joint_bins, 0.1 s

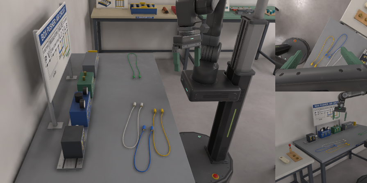R joints -62 16 82 12 71 113, 297 400 382, -8 27 -96, 82 56 9, 110. Torso joints 520. Base. Camera 559 1241 791, -7 -84 -53, -100 6 3

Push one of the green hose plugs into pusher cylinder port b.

135 129 127 130 130 111 255 128 128 128 128
